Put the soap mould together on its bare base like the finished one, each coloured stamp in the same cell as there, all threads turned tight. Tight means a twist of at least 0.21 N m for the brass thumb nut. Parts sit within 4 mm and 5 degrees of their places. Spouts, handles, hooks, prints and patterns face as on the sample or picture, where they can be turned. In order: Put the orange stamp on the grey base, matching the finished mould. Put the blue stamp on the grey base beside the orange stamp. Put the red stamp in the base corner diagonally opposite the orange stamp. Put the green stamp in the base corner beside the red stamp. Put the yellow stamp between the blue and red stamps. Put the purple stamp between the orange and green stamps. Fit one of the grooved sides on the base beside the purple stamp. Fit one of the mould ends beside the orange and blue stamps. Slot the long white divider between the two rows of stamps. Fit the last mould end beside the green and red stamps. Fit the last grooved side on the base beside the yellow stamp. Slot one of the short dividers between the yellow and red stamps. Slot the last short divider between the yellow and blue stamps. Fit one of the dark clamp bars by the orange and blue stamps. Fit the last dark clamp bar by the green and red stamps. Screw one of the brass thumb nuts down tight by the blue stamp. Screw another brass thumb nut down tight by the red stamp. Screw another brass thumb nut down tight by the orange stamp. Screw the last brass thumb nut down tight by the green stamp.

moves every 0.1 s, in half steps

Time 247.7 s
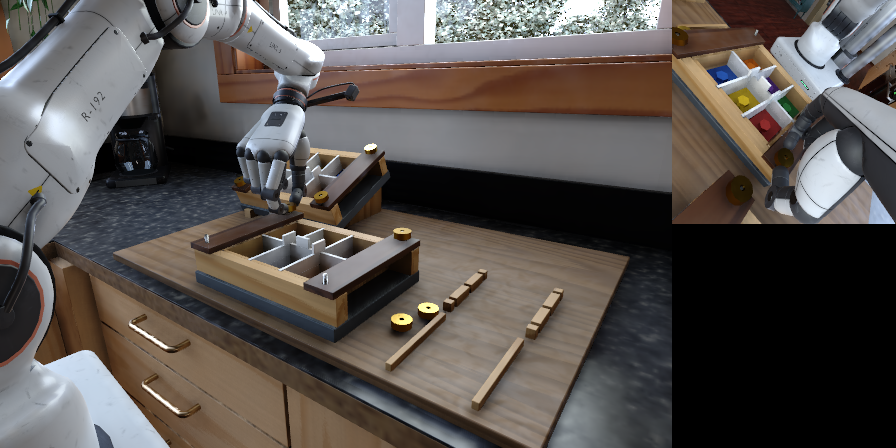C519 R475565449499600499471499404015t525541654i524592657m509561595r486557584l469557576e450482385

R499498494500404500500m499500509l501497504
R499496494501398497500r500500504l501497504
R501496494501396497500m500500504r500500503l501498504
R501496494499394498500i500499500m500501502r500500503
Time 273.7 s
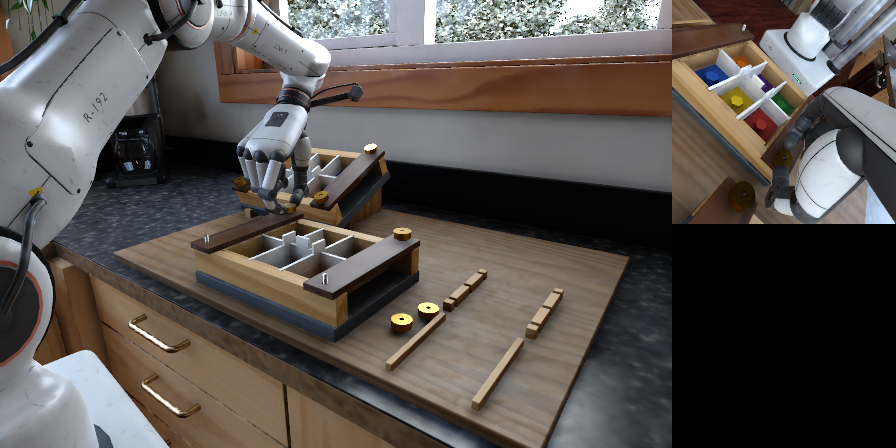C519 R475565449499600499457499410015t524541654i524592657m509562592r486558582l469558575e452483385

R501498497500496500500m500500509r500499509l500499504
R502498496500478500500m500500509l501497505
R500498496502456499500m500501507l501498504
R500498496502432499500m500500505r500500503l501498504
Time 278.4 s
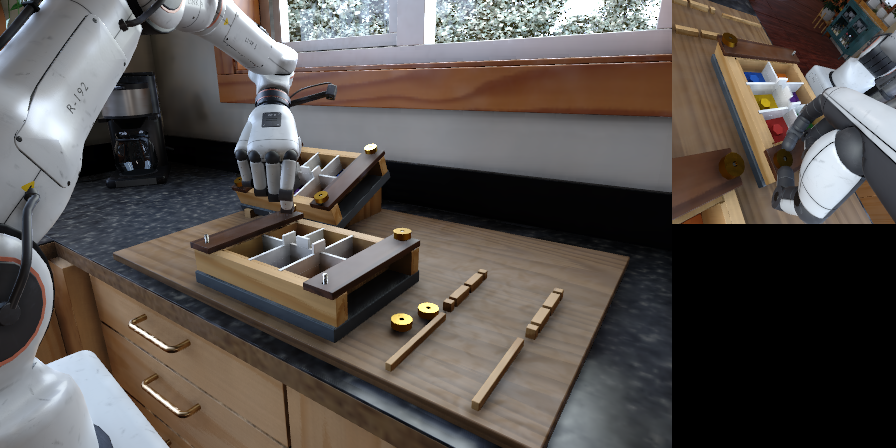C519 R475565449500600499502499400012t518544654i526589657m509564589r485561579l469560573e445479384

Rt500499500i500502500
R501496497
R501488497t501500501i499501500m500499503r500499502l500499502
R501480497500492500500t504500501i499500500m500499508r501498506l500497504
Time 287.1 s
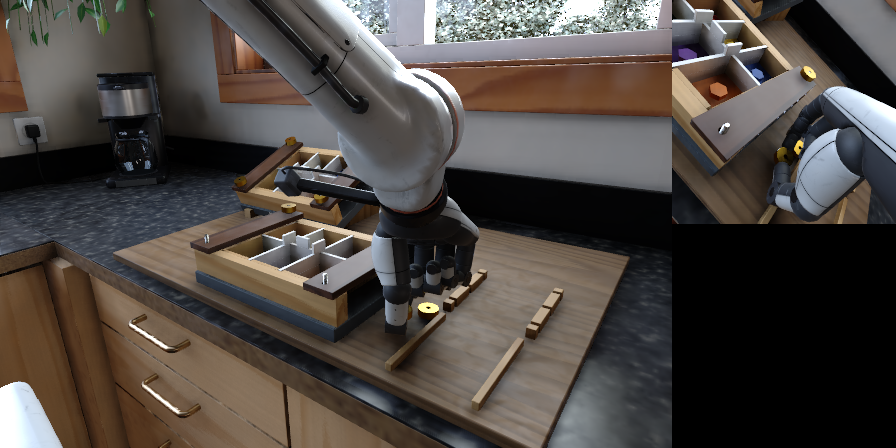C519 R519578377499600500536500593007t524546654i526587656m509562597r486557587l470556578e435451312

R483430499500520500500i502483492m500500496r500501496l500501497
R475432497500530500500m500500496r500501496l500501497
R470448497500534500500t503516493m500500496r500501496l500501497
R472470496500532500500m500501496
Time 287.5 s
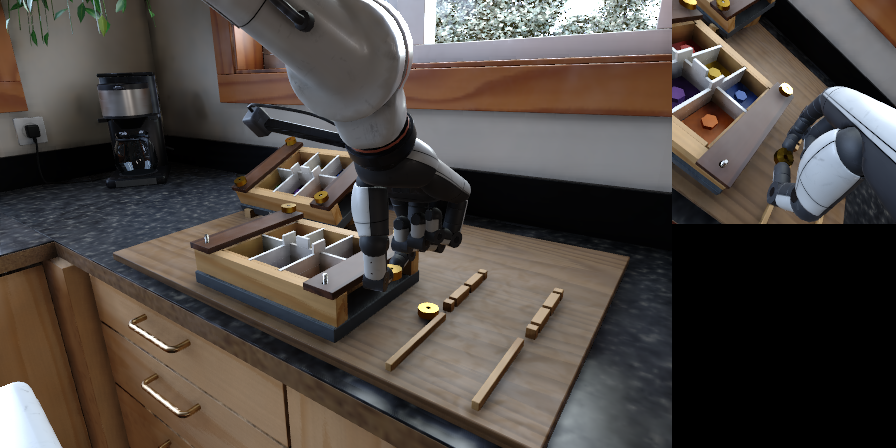C519 R514564376500600501554500584007t524546654i525587656m509562592r486558582l470558574e420449306

R473480498498532501500r500502498l500501498
R473482498498532501500
R476486499500530500500
R478492499500528500500m500501499r499502499
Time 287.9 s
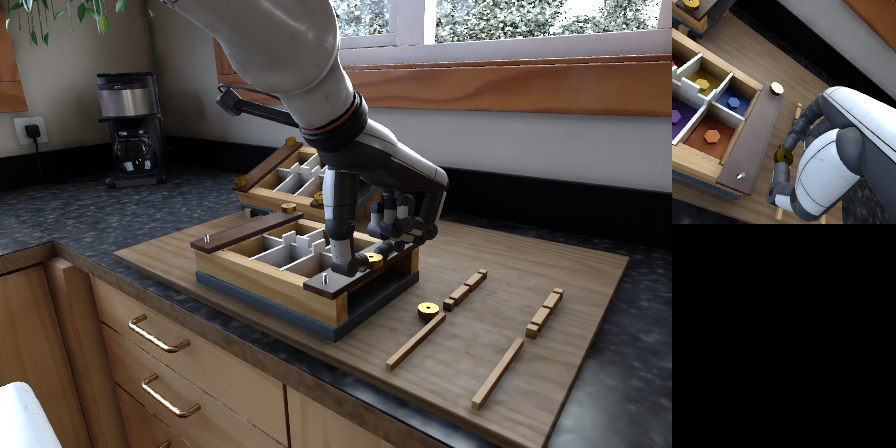C519 R509561376500600500572500569008t525546654i525587656m509563590r486560580l469559572e410450300

R478494499498528501500
R477494498498528501500
R476494496500530500500
R477492498500530500500
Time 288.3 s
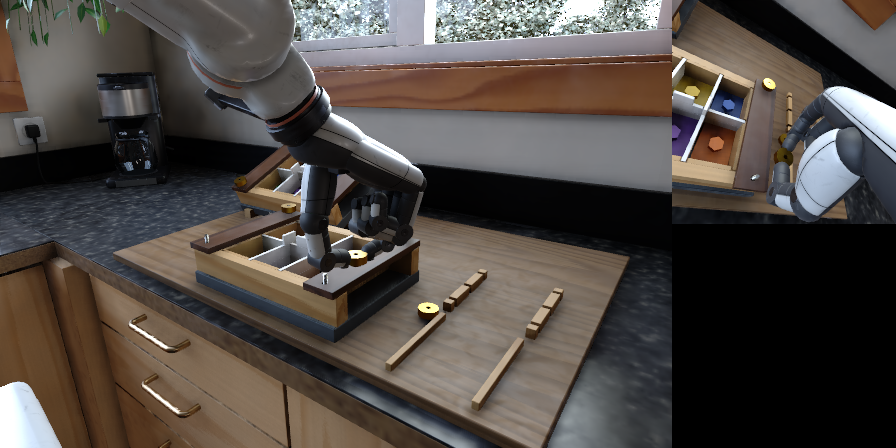C519 R504560376499600500585500552008t525546654i525587656m509564589r486561580l469559572e405451295

R476494499498530501500
R477494498498530501500
R475494497500534500500
R470494497500540500500
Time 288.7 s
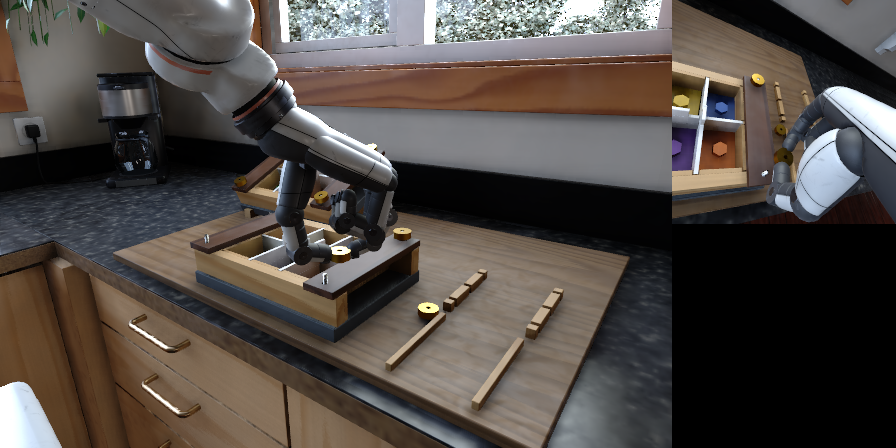C519 R498558375500600501595500531008t525546654i525587656m509564589r486561580l469559572e404451291

R473500498498536501500
R483510499498522501500
R493514500
R499508498499502503500
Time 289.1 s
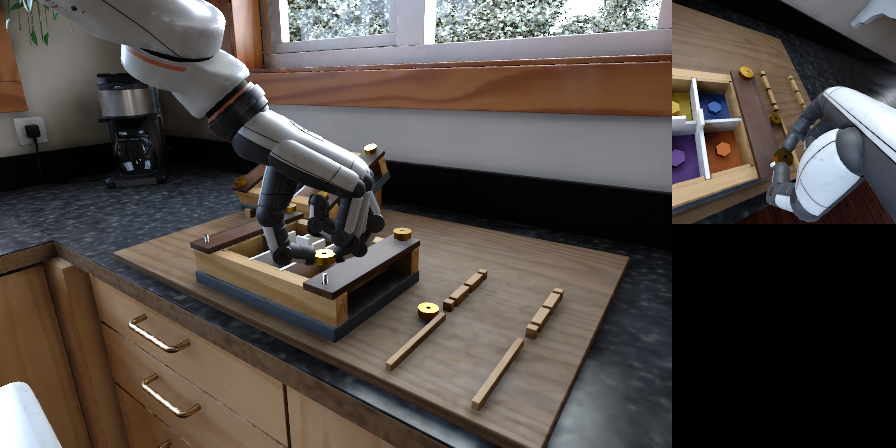C519 R494560375500600500599500513008t525546654i525587656m509564589r486561580l469559572e406451290

hold
hold
R499500498
R499504498
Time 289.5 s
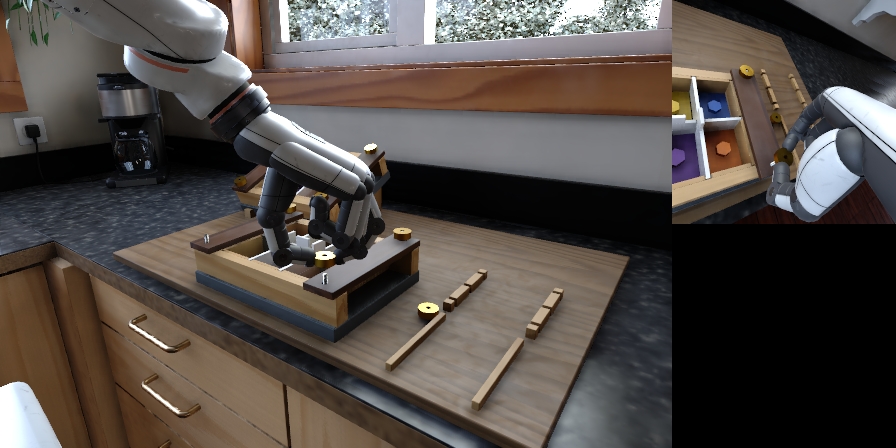C519 R494560375499600500599501513008t525546654i525587656m509564589r486561580l469559572e406451290

R499508498
R500512500
R500514500
R499516498
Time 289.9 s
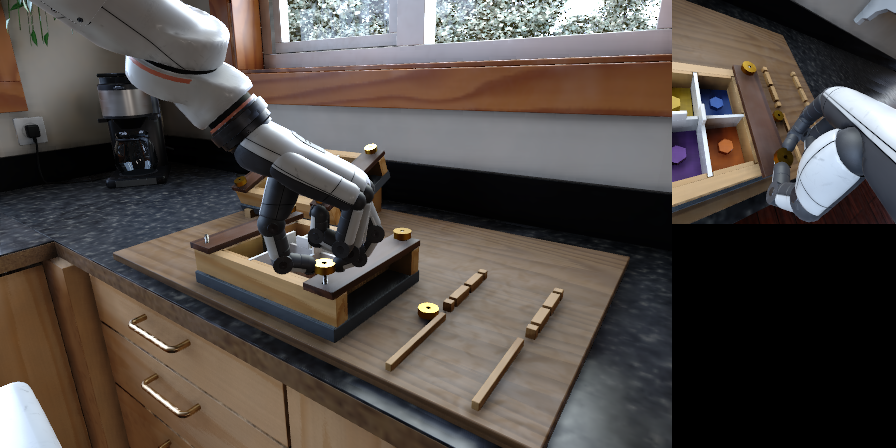C519 R494563375499600500599501513008t525546654i525587656m509564589r486561580l469559572e407451291

R501516497
R500510500
R500504500
hold
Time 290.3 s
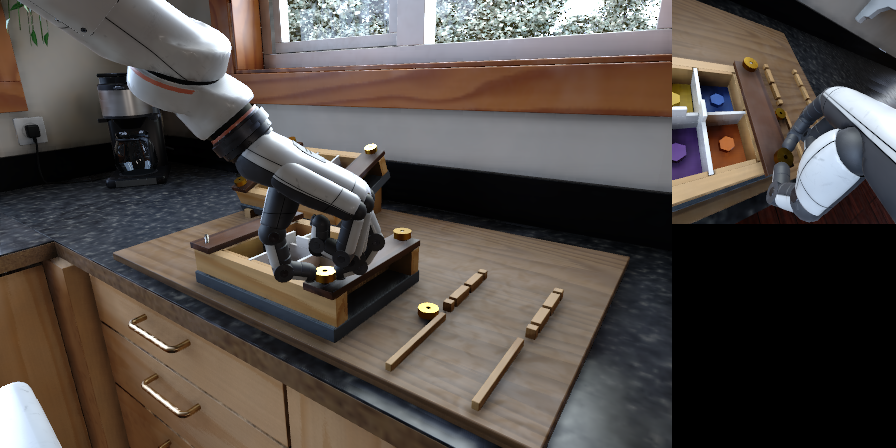C519 R494565375499600500599501513008t524546654i525587656m509564589r486561580l469559572e408451292

hold
R499498498500520500500t502520491i504480489l500501500
R497498499500542500500t502521490i504479489
R497498499498570501500t503522490i505477488
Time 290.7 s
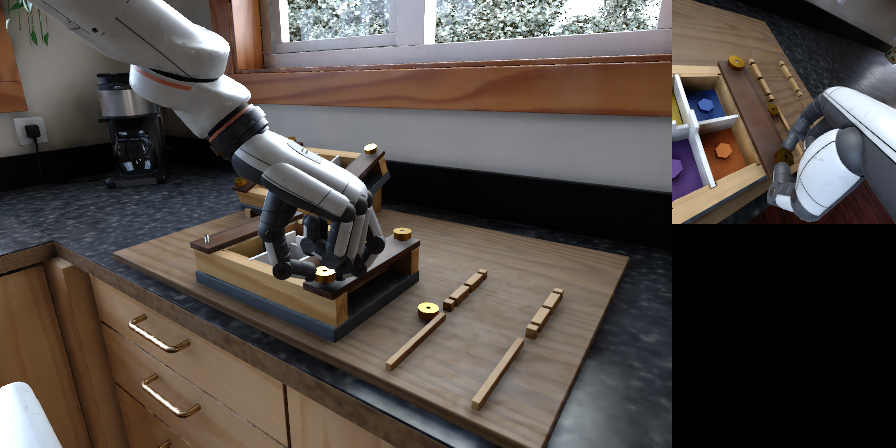C519 R494565375499600501600501492008t524547654i525587656m509564589r486561580l469560572e411450295

R497498499498590501500t503522490
R498498501498602501500
R498500504498606501500
R500500504498608501500t508523489
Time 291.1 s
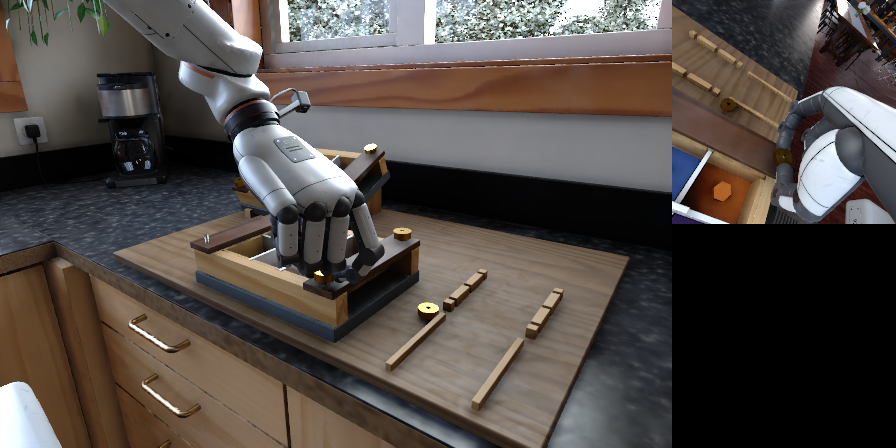C519 R493565375500600501566501425006t520547654i535585656m509564589r486561580l468560572e422450314

R500500504498606501500
R502500503498608501500
R502500503499606503500t510521489i495480488
R504500502499608503500
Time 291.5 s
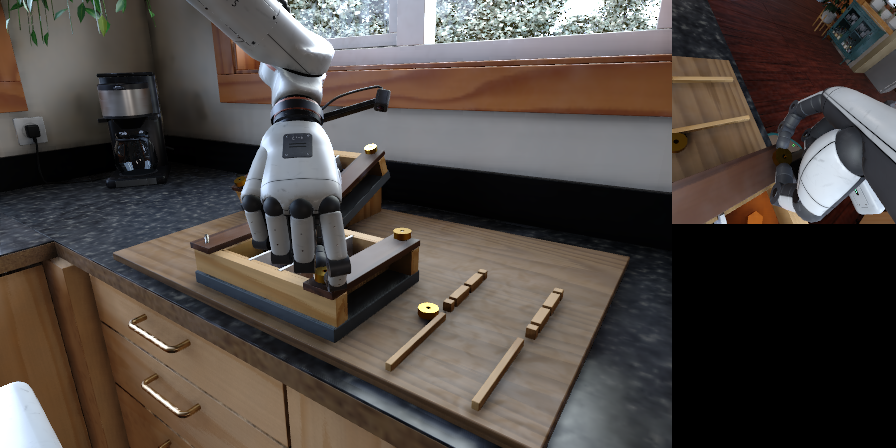C519 R493565376501600500491500400006t521547654i535585656m509564589r486561580l468560572e435455331

R504500502499608503500t510520490i494481489
R506500501499608503500
R506500499501608502500
R504500500501610502500t506522489
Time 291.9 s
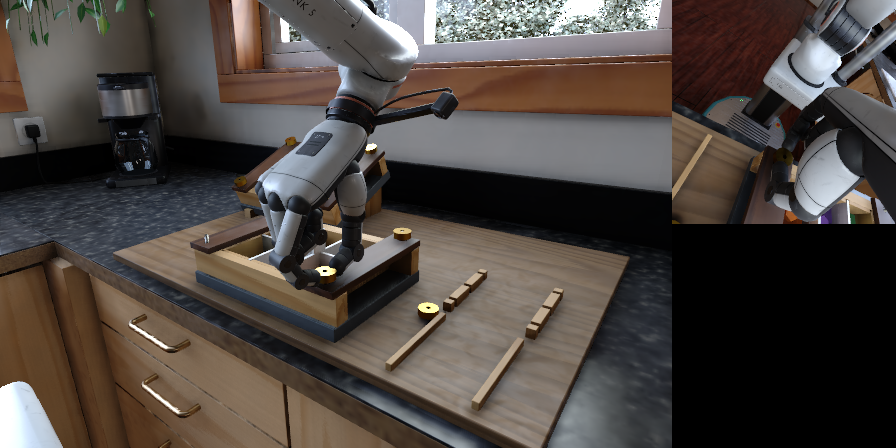C519 R493565377500600499422499438008t527546654i525586656m509564589r486561580l468560572e447460336

R503500498503606501500t503519492i503483492
R505498497503582501500t500507497i501493497
R502498496504552500500t499500500i501500500
R502500496504524500500t499499500i500501500
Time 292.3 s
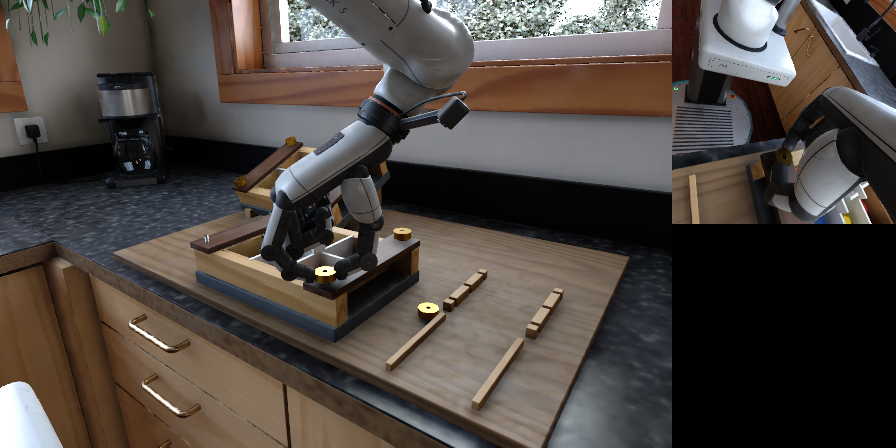C519 R494565377500600498401499486010t527544654i526588657m509564589r486561580l468560572e451460331

R501498497504508500500t500499500i501501500
Rt500498500i500502500
Rt501497500i500503500
R501500497t500497500
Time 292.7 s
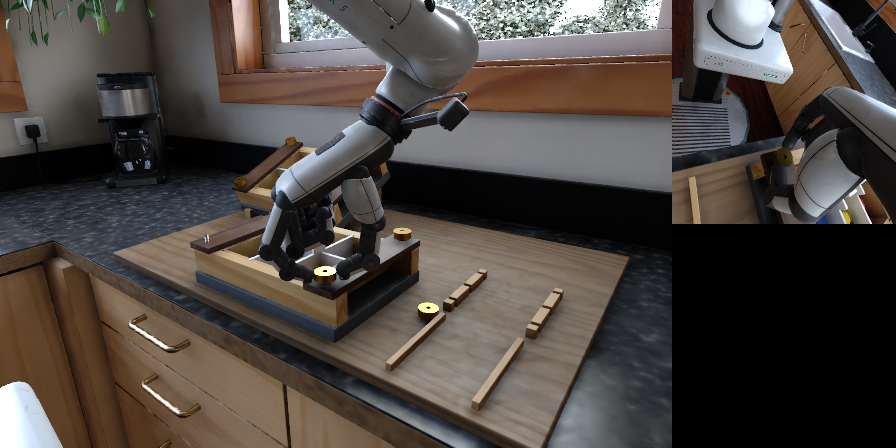C519 R494565377500600500401500487014t527542654i526591657m509564589r486561580l468560572e451459329

Rt500498500m500500501r500500501l500500501
R498500497t499500500i499501499m500499507r500500504l500500504
R498500497t498500500m500499508r500496508l501497507
Ri499500500m500500508r500498505l502496508
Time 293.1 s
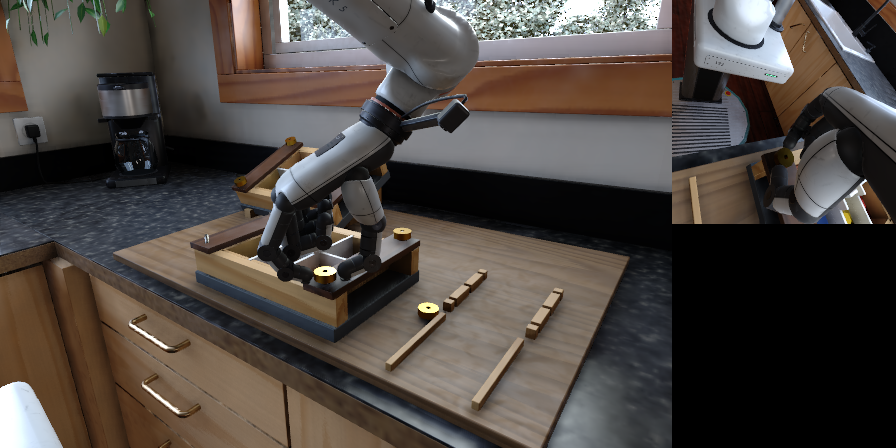C519 R494565377500600500401500487015t525541654i525592656m509563596r486559586l469558578e451459329

Rm500500508r500496506l501497506
Rm500499507r500498505l500500502
Rm500498506l500500503
R499498498500492500500m500500503r500500503
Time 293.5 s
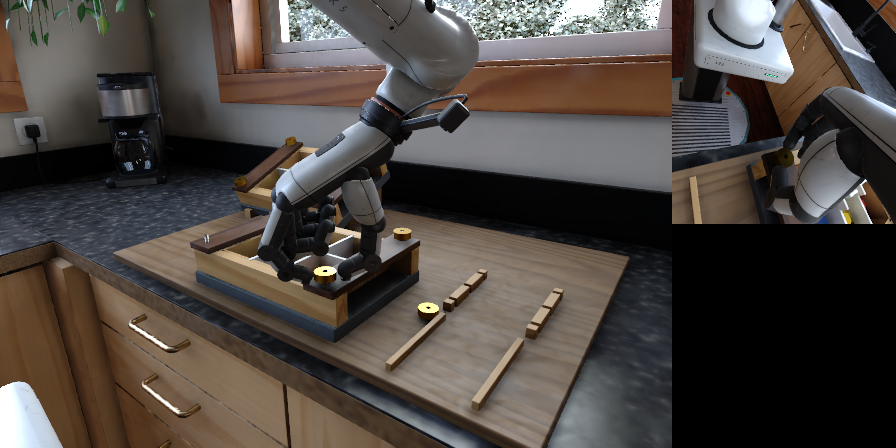C519 R494565377500600500401500487015t525541654i524592657m509562604r486556591l469556582e451459329

R498498497500478500500m500500502r500501502
R498498497500456500500r500501502l501500501
R496498498500430500500
R496498498497410499500
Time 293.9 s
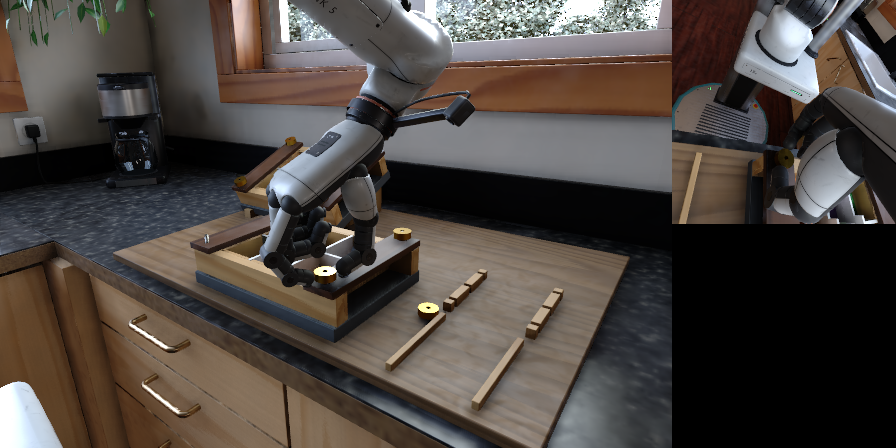C519 R494565376499600501414500448015t525541654i524592657m509562605r486557593l470556584e450460333

R496498498497406499500l501499501
R496500498497404499500
R498500497497404499500
R498498497499402498500
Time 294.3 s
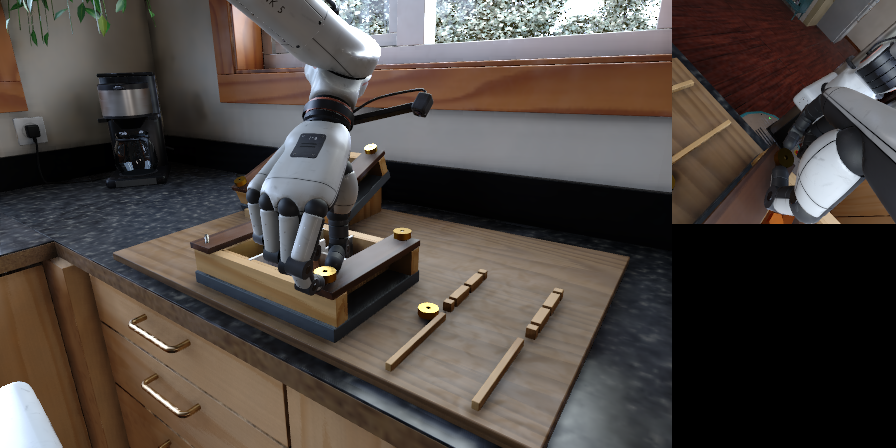C519 R493565376499600500469500405015t525541654i524592657m509562605r486557594l470555585e442458335

R500496496499404498500
R499498494499402498500
R500498496499404498500
R500498496499402498500
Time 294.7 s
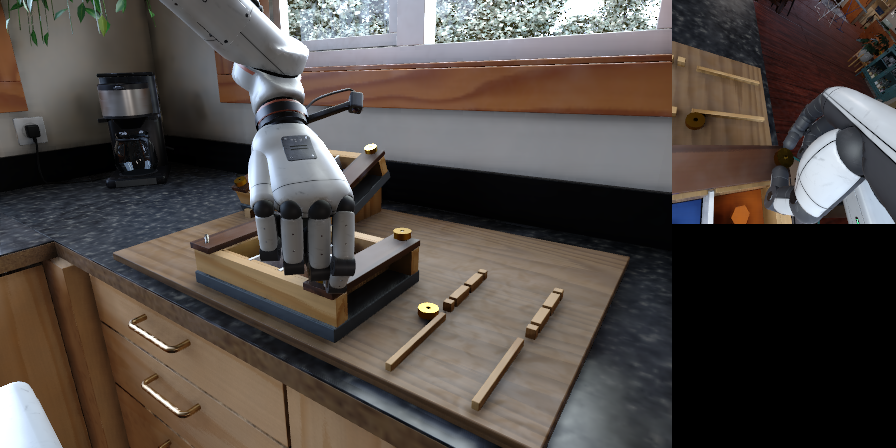C519 R494565375499600500541500409015t525541654i524592657m509562605r486557594l470555585e431453326

R500496496499402498500
R501498494501406497500
R502498496502404499500
R501498497502402499500
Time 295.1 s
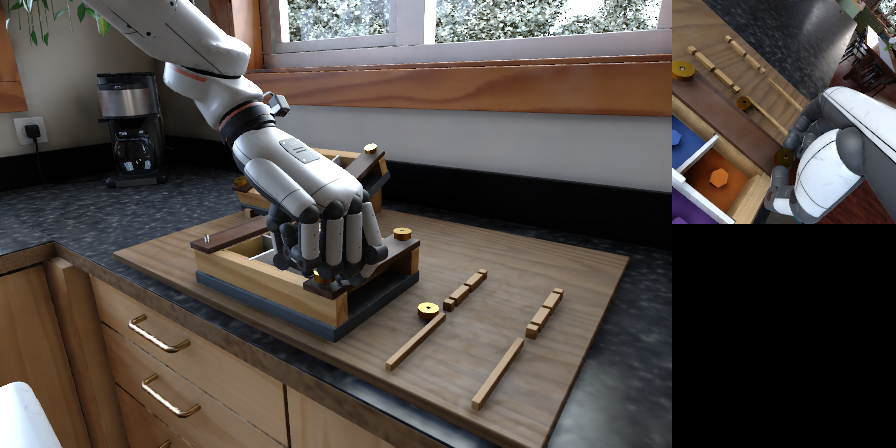C519 R494565375499600499591501459015t525541654i524592657m509562605r486557594l470555585e420449308

R501498497502404499500
R501498497502420499500t500505500i501495500
R501496497503452498500
Ri501495500
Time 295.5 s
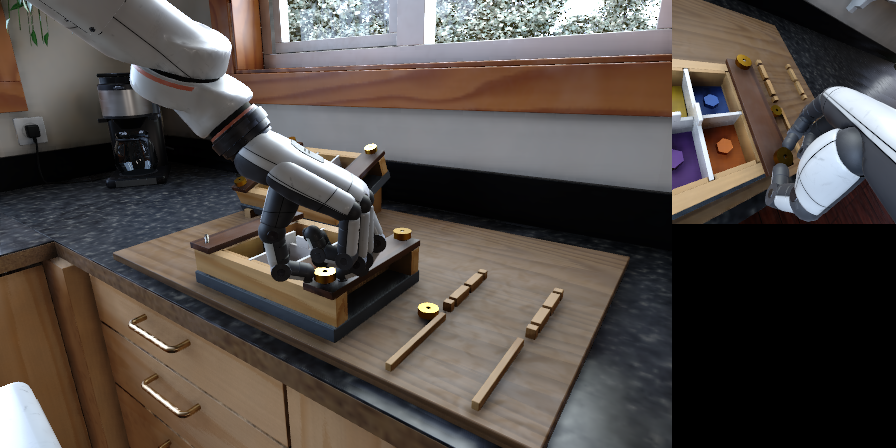C519 R494565375499600499600501507010t525545655i525589657m509562605r486557594l470555585e410450294

R500498500502502499500t500498500i500499499
R500500500502528499500t500505497i501491495m500500499r500500498l500501498
R497500499500562500500t501514493i503483491m500500496r500500496l501500496
R497500499500588500500t502522490i504477488m500500495r500500496
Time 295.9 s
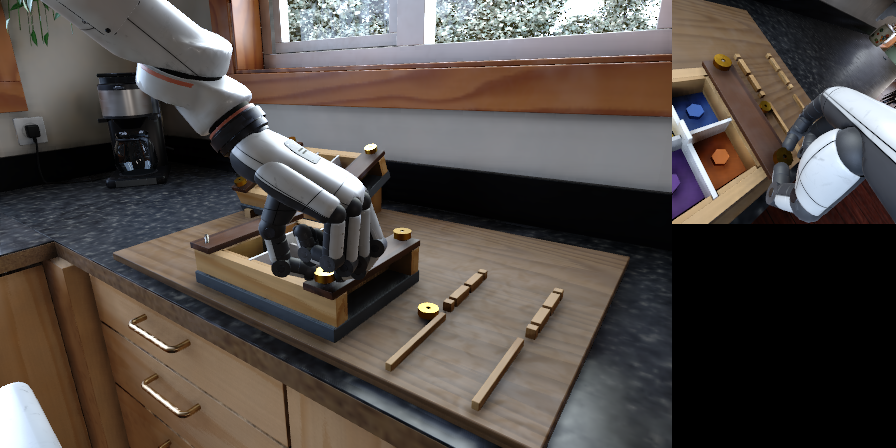C519 R494565375499600500597501476007t525546653i526587656m509562602r486557591l470556582e413450298

R498498501500598500500i504479489m500500495r500500496l501501496
R498498501498598501500t503522491i504478489m500500495r500500496l501501496
R498498501498596501500m500500496r500500496
R498498501498598501500i504478488m500500496r500501496l500501497
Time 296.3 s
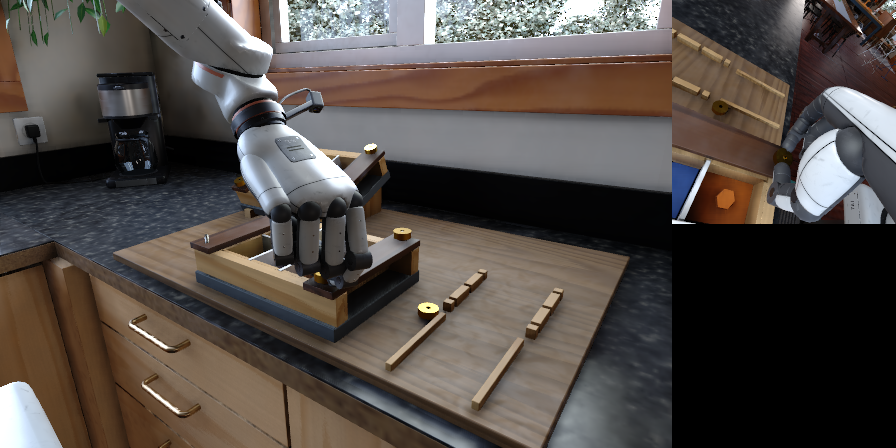C519 R493565375500600500557500418007t524546654i525586657m509562596r486557586l470556578e424450317

R498500501498598501500m500500496r500501496l500501497
R500500500498598501500
R501500502499598503500m500500496r500501496l500501497
R501500502501598502500
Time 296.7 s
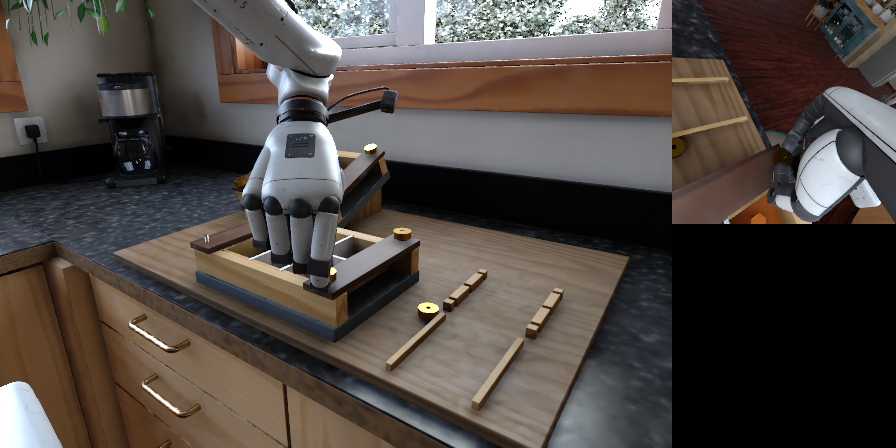C519 R493565376500600500487500401007t524546654i525586657m509562592r486558582l470558574e436456332

R502500499501596502500m500501497r499502498l500501498
R502500499501596502500
R502500499501598502500t504522490m500502498r499502499l500501499
R502500499501596502500
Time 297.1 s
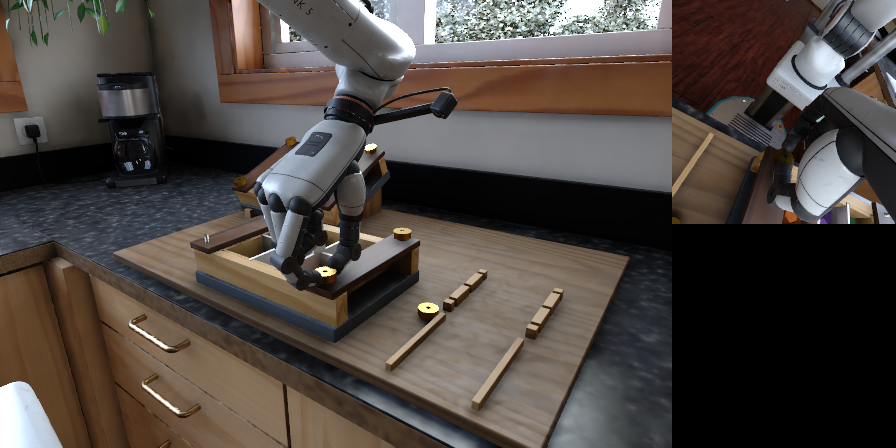C519 R494565376500600499425500434008t524546654i525586657m509564589r486560580l469559573e447460335

R503500498501596502500
R502500496501586502500t502512495i502487494
R502498496503564501500t500501500i500498500m500499501r500499500
R501498497503538501500t500499500i500501500
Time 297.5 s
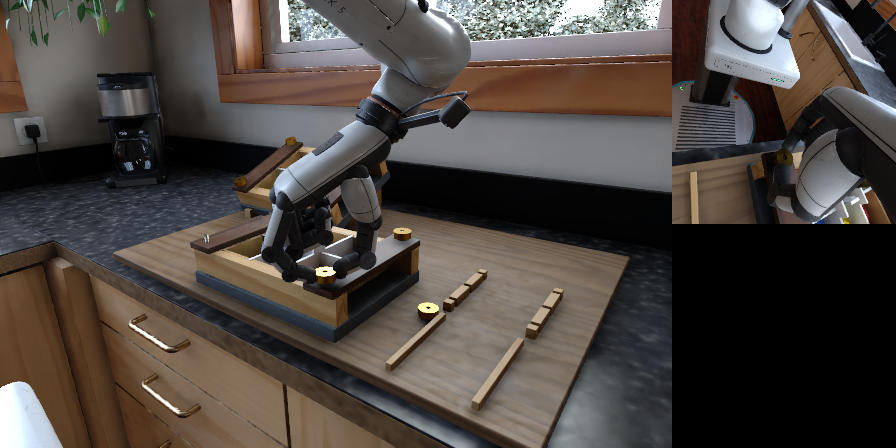C519 R494565377500600498402500483009t523545654i525587657m509564589r486559580l469560573e451460331

R501498497503518501500t500499500i500501500
Rt501498499i500502499
Rt501498500
Rt501497500i500502500
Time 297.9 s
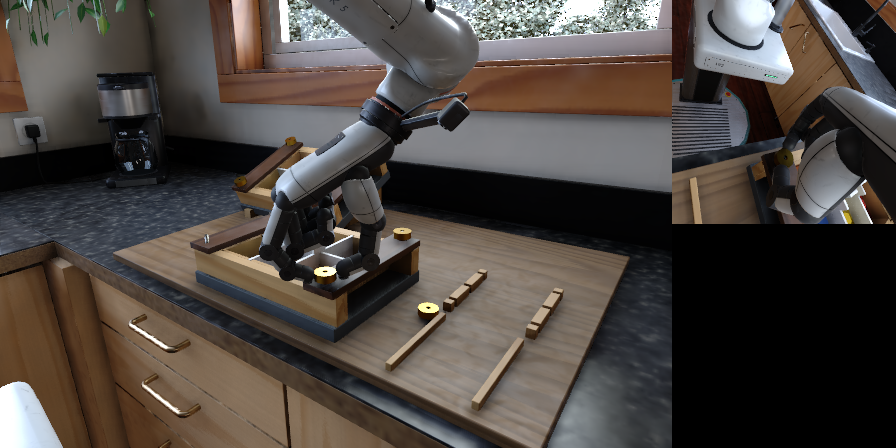C519 R494565377499600499401499487013t524542654i525590657m509563590r486559580l469559573e451459329

Rt500498500i500502500
Rt499500500
Rt500501500i500502500m500499505r500500504l501498503
R497498499m500499508r500499505l500498504
Rt501500501m500500508l501497508
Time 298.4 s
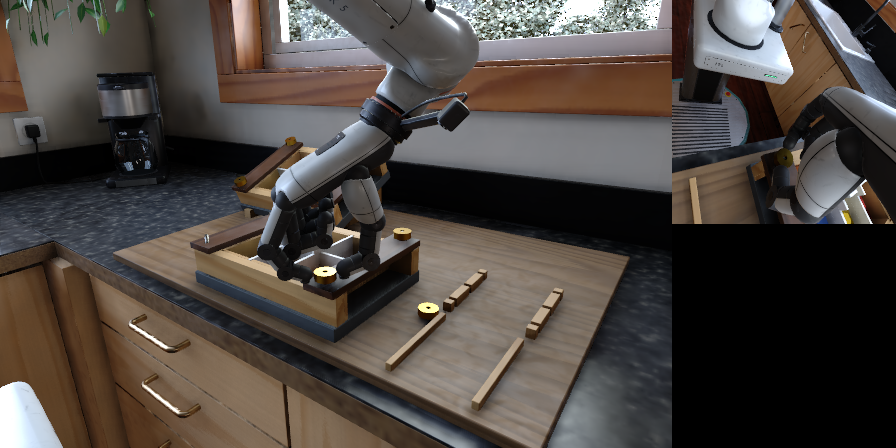C519 R494565377499600499401499487014t524542654i525592657m509562596r486558584l469557576e451459329

Rm500500509r500499508l500499505
Rm500500508
R499498498500498500500r500499506l501500502
R499498498500486500500r500500503l501500502
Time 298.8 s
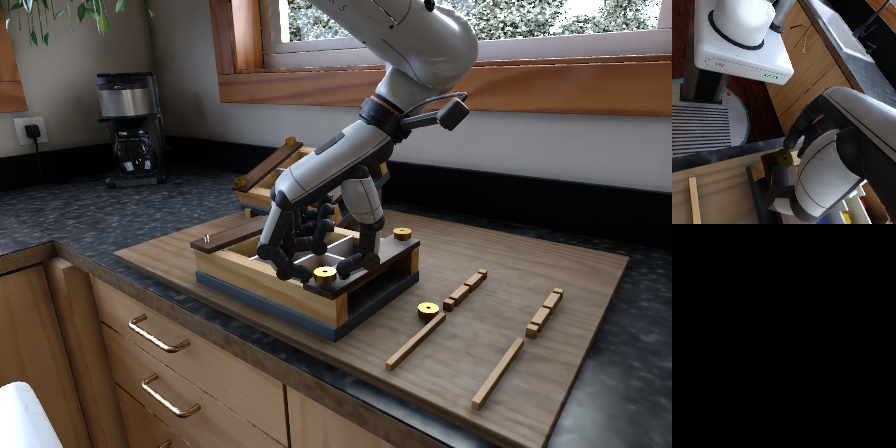C519 R494564377499600499401499485015t524542655i525592657m509562604r486557592l469556581e451459329

R499500498500468500500m500500501r500500503l501500502
R498500497500442500500l500500502
R496498498500418500500
R496498498500404500500l500499502
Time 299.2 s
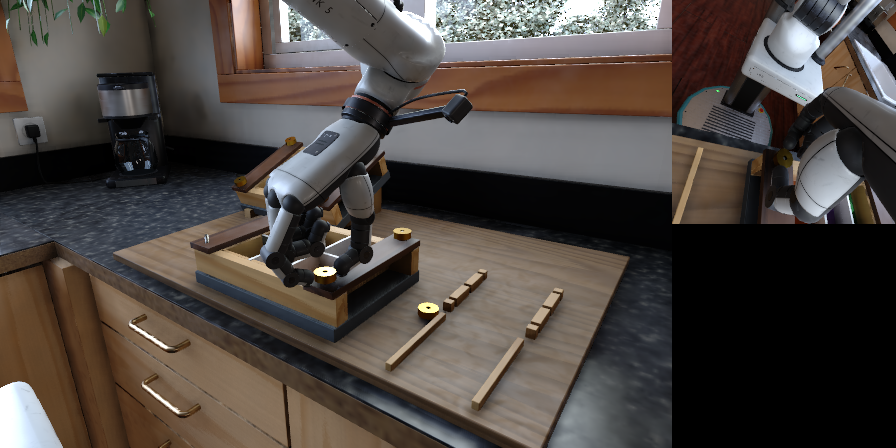C519 R494564377499600501419500441015t524541655i525593657m509562605r486557594l469556583e449460333

R496500498497402499500l501499501
R498500497497402499500
R498498497499404498500
R499498494499404498500
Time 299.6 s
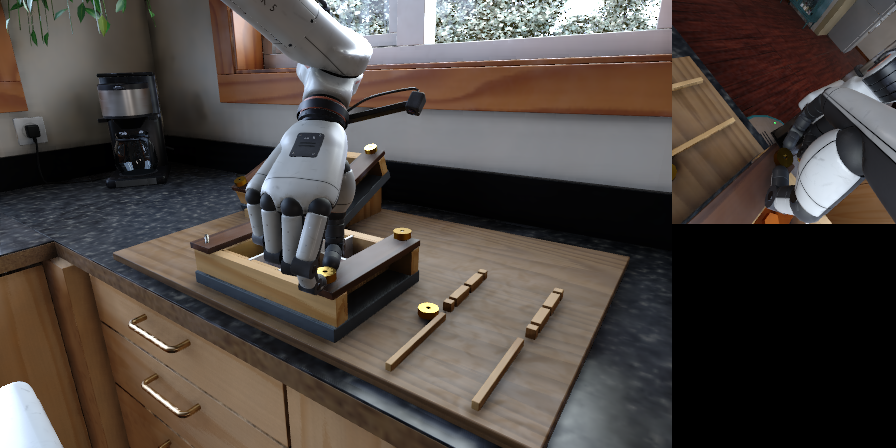C519 R493565376499600501479500402015t524541655i525593657m509562605r486557594l470555584e441458334

R499498494499402498500
R500498496499404498500
R500498496499404498500
R500498496499404498500
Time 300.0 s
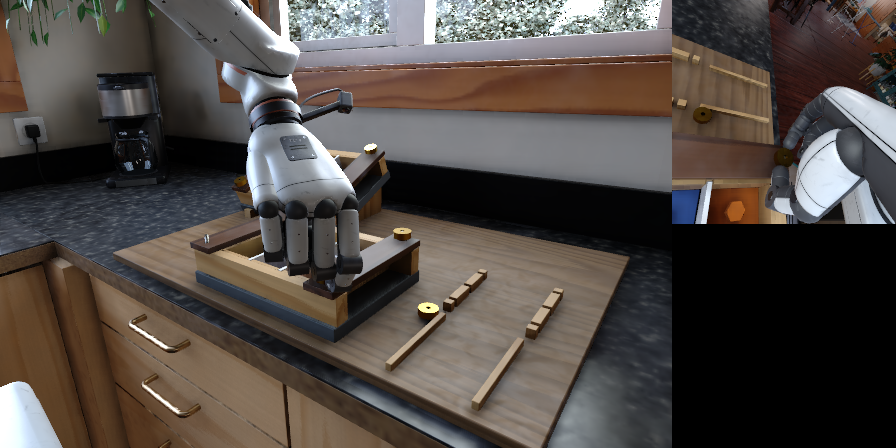C519 R493565375499600500549500413015t524541655i525593657m509562605r486557594l470555584e429452324

R500496496501406497500
R501496497501402497500
R502498496502404499500
R502498496502406499500
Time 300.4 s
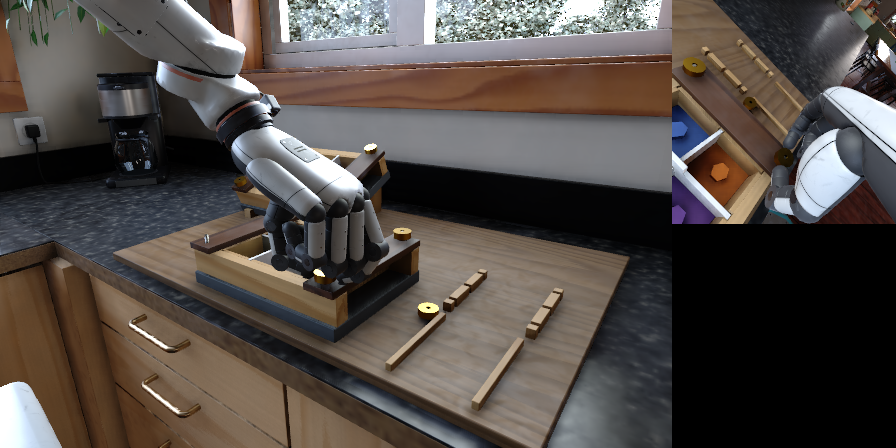C519 R494565375498600499594501467015t524541655i525593657m509562605r486557594l470555584e418449306

R501498497502408499500t500502500i500497500
R501498497503434498500t500505500i500495500
R501498497503468498500i500495500
R499498498502494499500i500499500
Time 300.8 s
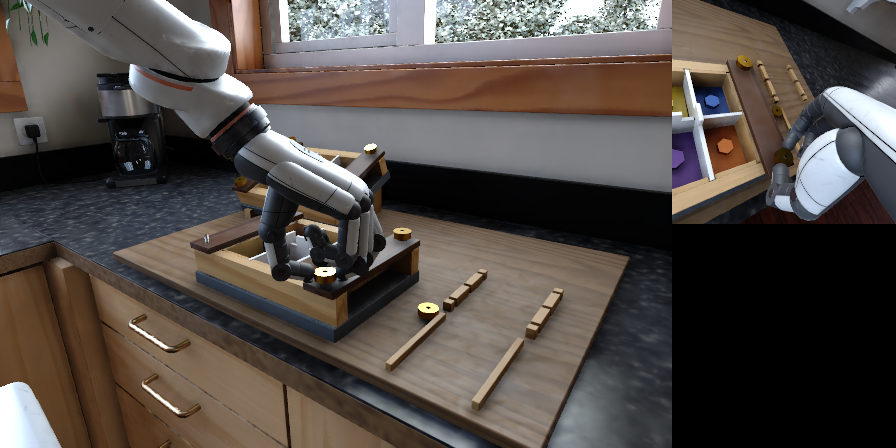C519 R494565375499600499600501506010t524545655i525590658m509562605r486557594l470555584e410450294

R499498498502510499500t500505497i501492496m500500499r500500498l500500499
R500500500502544499500t501513493i503484492m500500496r500500496l500501497
R498500501500578500500t503521489i505476487m500500495r500500496l501501496
R498498501500594500500m500500495r500500496l501501496
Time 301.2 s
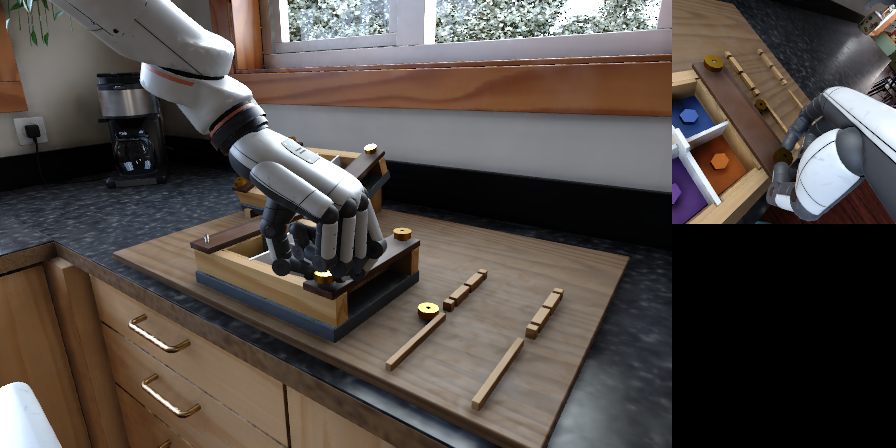C519 R494565375500600500595501467007t524547654i527588656m509562601r486557590l470556581e415449300

R498498501500598500500t503521490i504477488m500500495r500500496l501501497
R499498503498598501500i501478488m500500496r500500496l501501497
R500498504498596501500t504522490m500500496r500501496l500501497
R502498503498596501500m500500496r500501496l500501497
